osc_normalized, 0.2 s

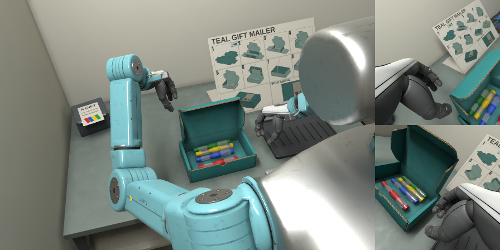R 467 -56 950, -10 28 -95, 97 25 -2, 29, tips 15 25 124, 21 69 125, 4 69 125. L 579 202 1079, -12 -32 -94, -93 36 0, 40, tips 15 -19 124, 21 -75 125, 4 -74 125. Base. Camera -176 325 1666, 73 -16 -67, -28 -96 -7

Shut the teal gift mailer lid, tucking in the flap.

[0.031, -0.097, 0.001, 0.149, 0.151, -0.078, 0.39, 0.000, 0.000, 0.000, 0.000, 0.000, 0.000, 0.000, 0.000, 0.000, 0.003, -0.135, 0.066, 0.089, -0.038, -0.028, 0.16, 0.000, 0.000, 0.000, 0.000, 0.000, 0.000, 0.000, 0.000, 0.000, 0.000, 0.000, 0.000]
